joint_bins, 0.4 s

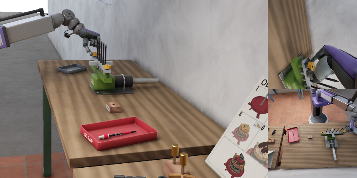R joints -9 102 218 -42 -70 1, 829 -13 157, -4 -65 -76, 100 -5 -1, 10, tips 14 24 122, 15 67 123, 7 32 70, -8 29 64, -18 31 57. Torso joints 478. Base. Camera -19 -1602 536, 54 79 -30, 83 -55 7

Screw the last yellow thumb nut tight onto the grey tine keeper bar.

131 129 115 130 129 125 29 128 127 128 128 129 128 128 128 128 128 128 128 128 128 128 128 128 128 128
